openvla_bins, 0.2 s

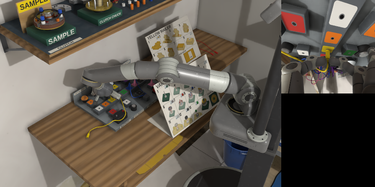R -166 11 1879, 29 33 90, -86 -33 39, 4, tips 0 -16 158, 30 112 167, 0 12 160, -30 111 167. Base. Camera 2116, -1 -78 -63

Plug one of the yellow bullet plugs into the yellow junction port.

128 130 130 128 128 128 0 128 129 128 128 127 129 128 127 128 128 128 128 128 128 128
